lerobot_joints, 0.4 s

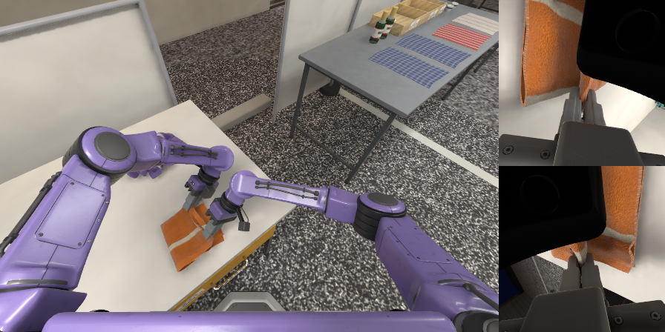R joints 56 13 91 81 -60 -70 35, 349 129 839, -43 54 -72, 45 -56 -69, 7. L joints 91 7 39 69 -31 -108 -56, 444 207 836, -44 54 -72, -45 56 70, 8. Torso joints 817. Base. Head 0 54. Camera 122 1 1523, 58 0 -81, 0 -100 0
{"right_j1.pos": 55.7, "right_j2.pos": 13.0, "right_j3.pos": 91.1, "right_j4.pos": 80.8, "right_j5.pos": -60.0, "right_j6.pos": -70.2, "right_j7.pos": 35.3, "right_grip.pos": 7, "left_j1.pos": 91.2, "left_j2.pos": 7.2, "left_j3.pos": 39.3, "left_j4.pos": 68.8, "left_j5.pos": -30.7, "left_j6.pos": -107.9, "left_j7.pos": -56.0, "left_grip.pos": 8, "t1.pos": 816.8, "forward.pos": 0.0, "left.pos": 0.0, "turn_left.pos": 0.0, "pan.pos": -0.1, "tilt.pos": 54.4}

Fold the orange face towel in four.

{"right_j1.pos": 50.8, "right_j2.pos": 12.9, "right_j3.pos": 93.9, "right_j4.pos": 73.2, "right_j5.pos": -53.4, "right_j6.pos": -71.7, "right_j7.pos": 24.2, "right_grip.pos": 5, "left_j1.pos": 82.4, "left_j2.pos": -1.3, "left_j3.pos": 37.0, "left_j4.pos": 51.7, "left_j5.pos": -24.6, "left_j6.pos": -116.9, "left_j7.pos": -56.9, "left_grip.pos": 6, "t1.pos": 817.0, "forward.pos": 0.0, "left.pos": 0.0, "turn_left.pos": 0.0, "pan.pos": -0.2, "tilt.pos": 54.4}
